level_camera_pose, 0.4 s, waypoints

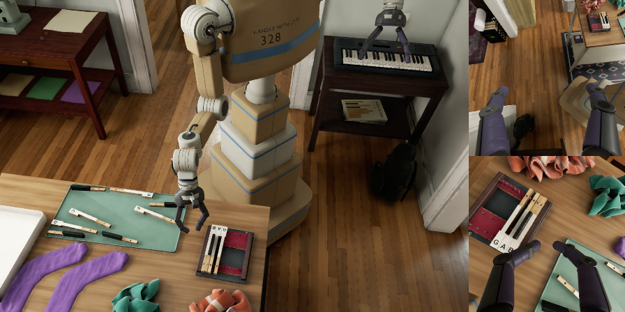R -130 1058 611, 4 88 -47, -95 -11 -29, 19, tips 0 -18 146, 0 17 147. L 499 719 1056, -7 82 -57, -98 5 19, 126, tips 0 75 146, 0 -74 147. Base. Camera 1149, 0 76 65, 100 0 0
R468764403504588453405489471019t500500500i500500500 L625680514493582443402505519126t500500500i500500500 B500500500

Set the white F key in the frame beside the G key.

R448767416513591461428481433019t500501500
